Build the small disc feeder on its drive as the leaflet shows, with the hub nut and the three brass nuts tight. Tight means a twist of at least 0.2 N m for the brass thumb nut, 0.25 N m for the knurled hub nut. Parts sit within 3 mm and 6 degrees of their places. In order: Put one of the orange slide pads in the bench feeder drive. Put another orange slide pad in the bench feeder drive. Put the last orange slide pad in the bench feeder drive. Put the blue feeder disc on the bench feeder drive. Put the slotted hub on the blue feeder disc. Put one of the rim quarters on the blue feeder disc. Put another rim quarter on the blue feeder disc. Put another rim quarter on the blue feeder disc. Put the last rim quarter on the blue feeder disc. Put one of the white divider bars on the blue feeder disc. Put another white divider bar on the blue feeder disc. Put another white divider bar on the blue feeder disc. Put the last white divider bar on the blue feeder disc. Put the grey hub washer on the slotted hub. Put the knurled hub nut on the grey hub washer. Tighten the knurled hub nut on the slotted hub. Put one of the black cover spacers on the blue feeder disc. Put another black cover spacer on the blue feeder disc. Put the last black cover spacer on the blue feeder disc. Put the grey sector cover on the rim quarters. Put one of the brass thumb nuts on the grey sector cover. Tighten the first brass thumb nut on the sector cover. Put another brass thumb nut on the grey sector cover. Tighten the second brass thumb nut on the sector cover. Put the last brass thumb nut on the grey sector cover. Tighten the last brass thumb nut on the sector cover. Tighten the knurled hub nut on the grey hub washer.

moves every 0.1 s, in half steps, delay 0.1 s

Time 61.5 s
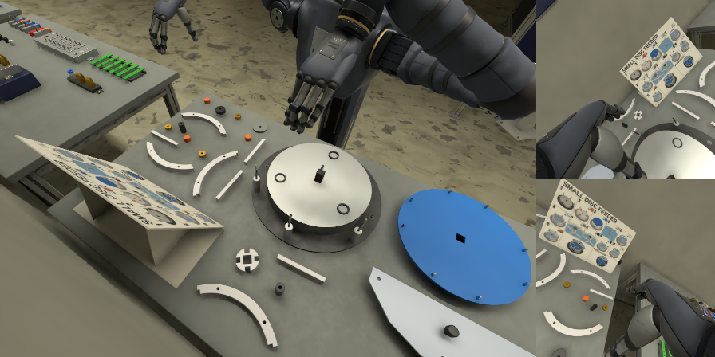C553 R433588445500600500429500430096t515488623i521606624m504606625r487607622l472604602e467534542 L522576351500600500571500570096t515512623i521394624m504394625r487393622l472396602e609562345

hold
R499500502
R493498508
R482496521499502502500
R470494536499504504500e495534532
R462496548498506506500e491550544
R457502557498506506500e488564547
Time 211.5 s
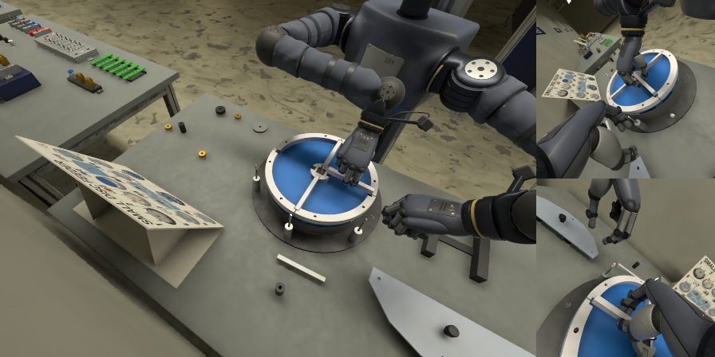C553 R558630347496600501448499414006t515535624i524556626m506556626r490543555l478541551e506576415 L574618306500600500579500439032t515477624i524430625m506430625r490460566l478460559e663589313

R500510500
R503506499
R503504499
R502506501497500497500
R499508502496500494500
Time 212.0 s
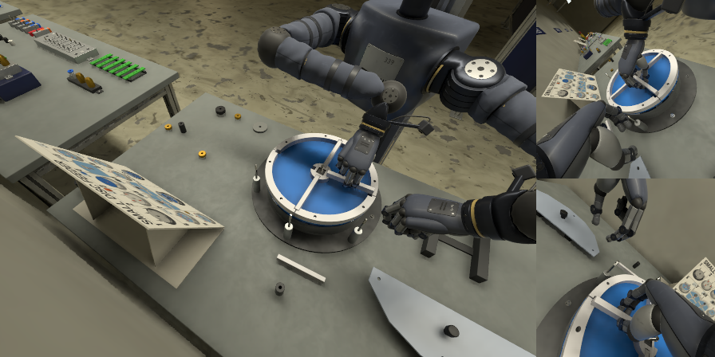C553 R558632347496600501448499414006t514535624i524555625m507557626r490543555l478541551e506577414 L574618306500600500579500439032t515477624i524430625m506430625r490460566l478460559e663589313

R497512503498500493500
R500500500500500500500
R500500500500500500500
Rt503521492m499489494
hold
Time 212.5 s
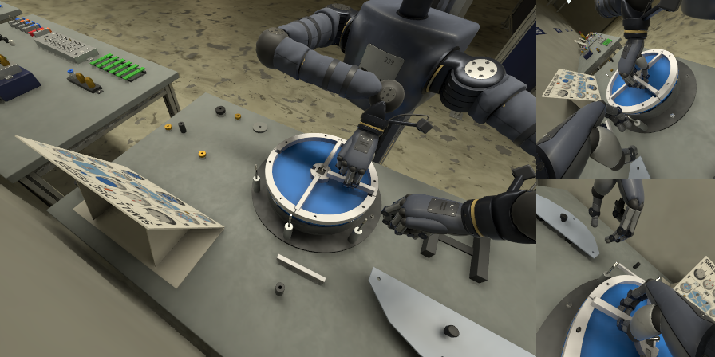C553 R558632347499600499448498415006t514535624i524555625m507557626r490543555l478541551e505577415 L574618306500600500579500439032t515477624i524430625m506430625r490460566l478460559e663589313

hold
hold
R500492500499500497500
R499484502
R499488502496508499500
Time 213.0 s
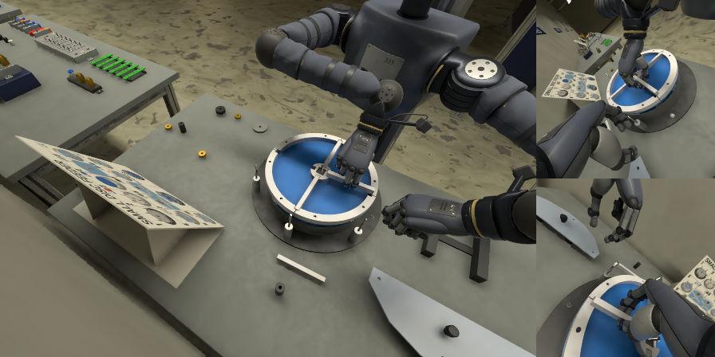C553 R558630347500600498448498414006t514535624i524555625m507556626r490543555l478541551e504577416 L574618306500600500579500439032t515477624i524430625m506430625r490460566l478460559e663589313

R499496504494516500500t504521492
R499502502494512500500
R500504500
hold
hold
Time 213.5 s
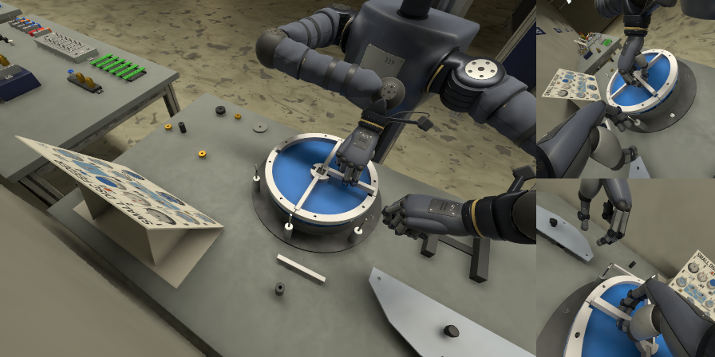C553 R558630347500600495442496419007t515534624i524556625m507556626r490543555l478541551e505578415 L574618306500600500579500439032t515477624i524430625m506430625r490460566l478460559e663589313

hold
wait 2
R500500500502498501500
R500498500505492504500
R500500500505492504500
R500506500504496501500
